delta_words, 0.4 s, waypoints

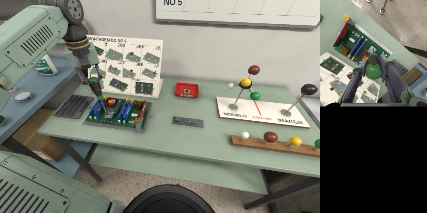R -250 324 428, 0 100 0, -88 -1 -47, 31. Base. Head 9 46. Camera 529, 0 72 70, 100 0 0

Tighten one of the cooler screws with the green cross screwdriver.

R up 1 near 4 ccw 55 close 9 B500500500
